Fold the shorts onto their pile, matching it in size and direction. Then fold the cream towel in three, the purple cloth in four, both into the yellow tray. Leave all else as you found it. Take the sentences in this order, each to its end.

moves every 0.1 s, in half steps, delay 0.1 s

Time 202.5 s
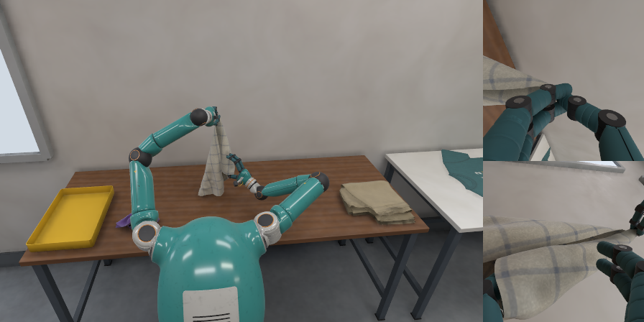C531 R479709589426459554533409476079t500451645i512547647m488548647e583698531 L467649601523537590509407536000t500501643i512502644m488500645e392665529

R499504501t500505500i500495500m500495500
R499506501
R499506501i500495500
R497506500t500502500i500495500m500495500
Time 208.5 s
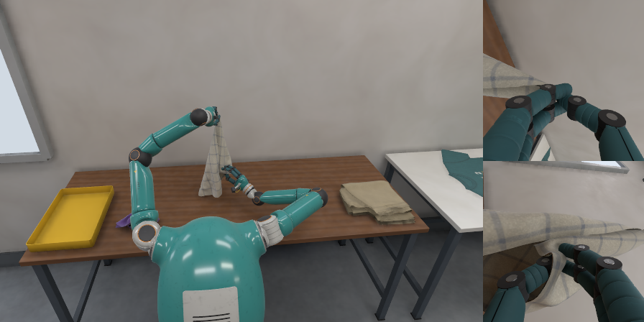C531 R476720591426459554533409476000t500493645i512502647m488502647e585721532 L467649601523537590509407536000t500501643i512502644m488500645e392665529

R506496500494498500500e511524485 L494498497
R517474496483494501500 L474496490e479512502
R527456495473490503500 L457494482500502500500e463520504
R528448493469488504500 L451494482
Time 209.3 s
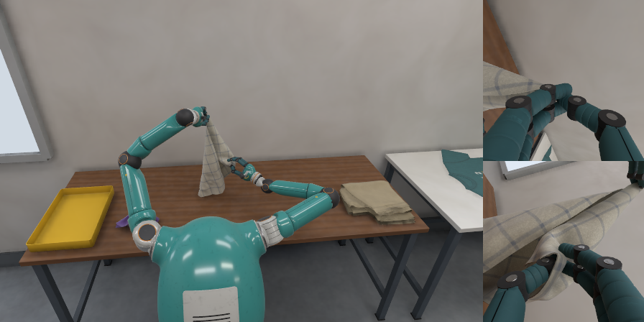C531 R484705590421474556537408510000t500494645i512502647m488501646e593711520 L453647596525537589510407536000t500501643i512502644m488500645e381668528

R518444498470492503500 L461494486500502500500
R517446499472492504500 L464496486
R517444499472494507500t500525485i500479488 L465496487499504501500
R517444499471496506500 L467496489499504501500
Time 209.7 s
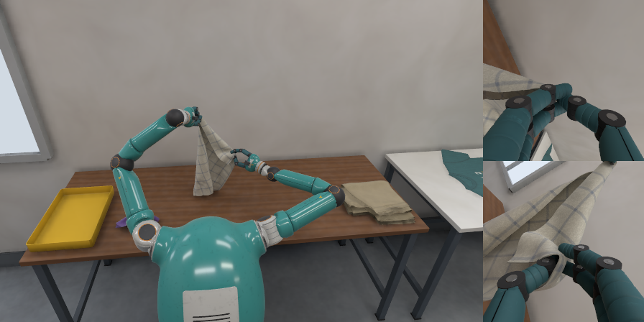C531 R488693589418484555539414533000t500494645i512502647m488500646e596703513 L445646592526537589510407535000t500501643i512502644m488500645e373670525

R515442498472496504500 L468494487
R514440499472496504500 L468494487500502500500
R511442500472496507500 L470496486500504500500
R510442501472496507500 L470498489
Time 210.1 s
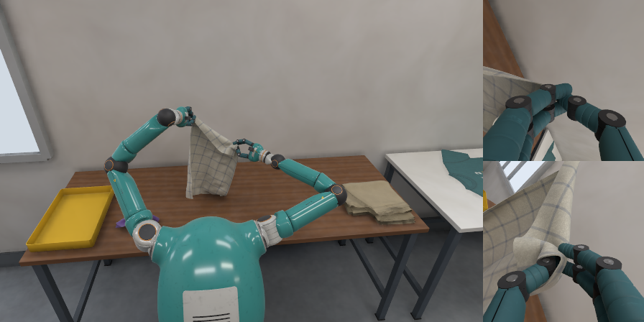C531 R491681589417493555540424551000t500494645i512502647m488500646e596699509 L438645590528537588512407535000t500501643i512502644m488500645e368671522

R508442500472496504500 L471496487499504499500
R506442500472496504500 L473494488
R500442500472498504500 L473494488500504500500
R497442500472498504500 L474496487500504500500
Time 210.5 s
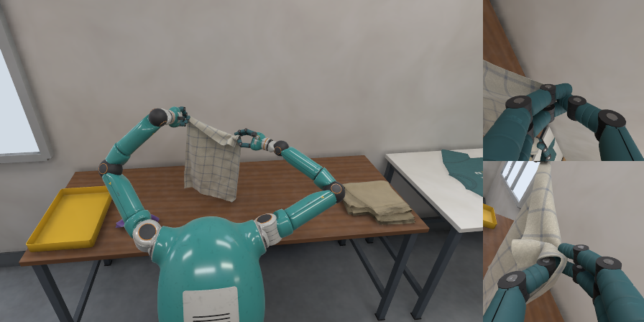C531 R492669589415501553541438567000t500494645i512502647m488500646e595697512 L432644587531537588512407536000t500501643i512502644m488500645e362673519

R497442500472500504500 L472496486500506500500
R494444500473500503500 L474496487500506500500
R492442500473500503500 L474494487500506500500
R487442499473500503500 L477494487500506500500
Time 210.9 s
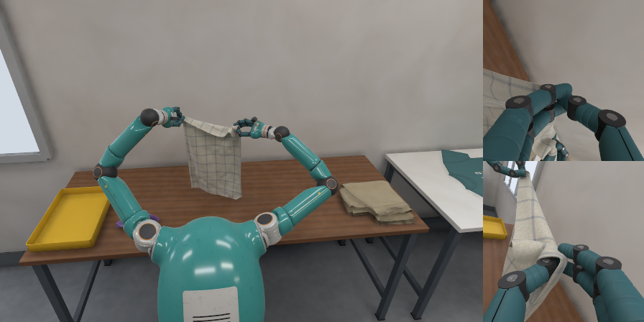C531 R491656589415511551542455579000t500495645i512502647m488501646e590695520 L426643584534537586513407535000t500501643i512502644m488500645e358675517

R486444498473500503500 L477494487500504500500
R484444499470500503500 L477496487500504500500
R486452498475500501500 L480496490500504500500
R490472499486500501500 L488498495
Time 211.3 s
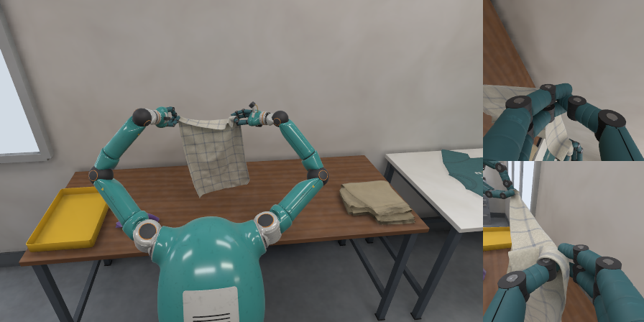C531 R488644589415520548542473587000t500495645i512502647m488501646e580689529 L421642582537537585514407534000t500501643i512502644m488500645e354676514

R497492500 L499500499499502501500
L503500500
R501498499501500501500
hold
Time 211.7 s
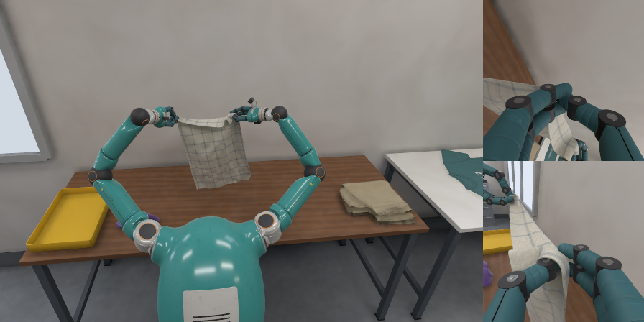C531 R487642588415521547542476587000t500495645i512502647m488501646e577686532 L421642581538538584516407534000t500501643i512502644m488500645e353677513

hold
L499500501
hold
L497500500
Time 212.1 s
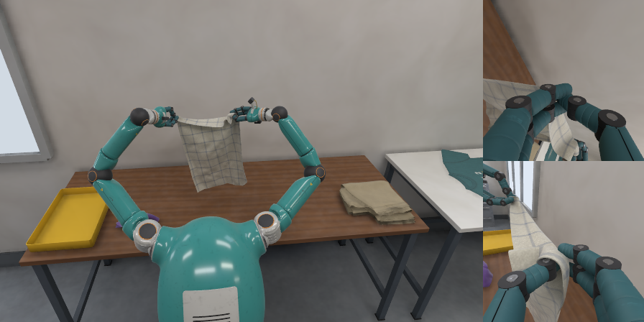C531 R487642588414521547543476587000t500495645i512502647m488501646e577686531 L421642581538538585516407534000t500501643i512502644m488500645e353676513

hold
hold
hold
hold
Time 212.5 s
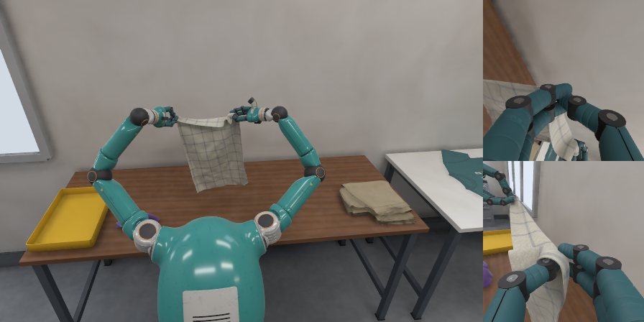C531 R487642588414521547542476587000t500495645i512502647m488501646e577686531 L420642581538538585515407534000t500501643i512502644m488500645e353677513

hold
hold
hold
hold
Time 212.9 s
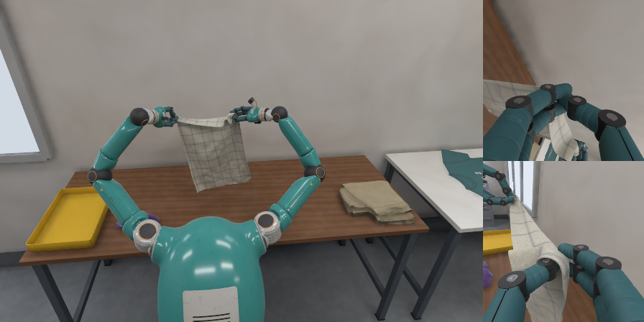C531 R487642588414521547542476587000t500495645i512502647m488501646e577686531 L420642581538538585515407534000t500501643i512502644m488500645e353677513

hold
hold
hold
hold
